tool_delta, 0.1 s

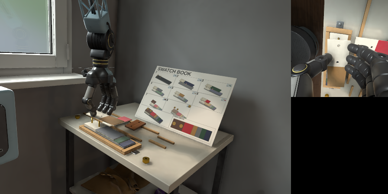R -167 264 792, 1 100 0, 59 0 80, 33, tips 0 -30 176, 30 27 178, 0 27 177, -30 26 178. Camera 1158, 2 24 97, 100 -9 0

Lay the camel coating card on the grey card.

R506496511500500506485t500520493i500490497m500492498r500489497
